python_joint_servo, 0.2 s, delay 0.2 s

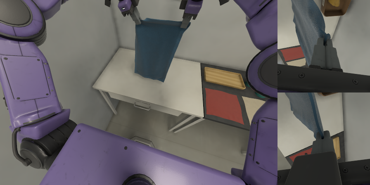R joints 136 -9 34 37 -2 -92 -34, 668 -39 1273, 44 0 -90, 90 0 44, 3. L joints 142 20 32 59 3 -76 -62, 670 193 1261, 41 -35 -84, 90 0 44, 5. Torso joints 773. Base. Head 17 58. Camera 116 20 1474, 51 15 -85, 29 -96 0
right.servo_j([2.370, -0.160, 0.590, 0.650, -0.034, -1.600, -0.601])
right.gripper.move(0.003)
left.servo_j([2.484, 0.354, 0.558, 1.033, 0.047, -1.328, -1.084])
left.gripper.move(0.005)
torso.move(0.773)
base.move(0.000, 0.000, 0.000)
head.move(0.296, 1.013)

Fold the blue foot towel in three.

right.servo_j([2.371, -0.155, 0.586, 0.658, -0.040, -1.597, -0.603])
right.gripper.move(0.000)
left.servo_j([2.489, 0.354, 0.553, 1.035, 0.043, -1.331, -1.080])
left.gripper.move(0.000)
head.move(0.295, 1.013)
